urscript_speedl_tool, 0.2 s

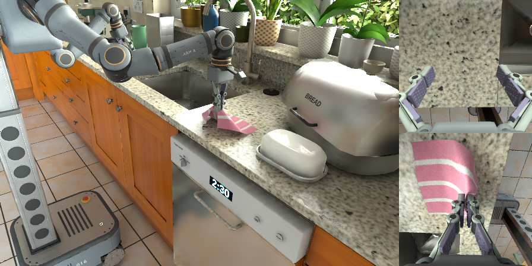R 79 411 933, 2 100 -2, -77 0 -64, 2. L -369 397 1601, 27 94 21, 61 0 -79, 106. Camera 1405, 1 48 88, 100 -3 0

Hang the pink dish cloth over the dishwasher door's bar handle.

speedl(in_tool([0.002, 0.000, -0.104, 0.04, -0.03, 0.00]), a=5) # right
rq_move(255) # right
speedl(in_tool([0.000, 0.000, 0.000, 0.00, 0.00, 0.00]), a=5) # left
rq_move(0) # left
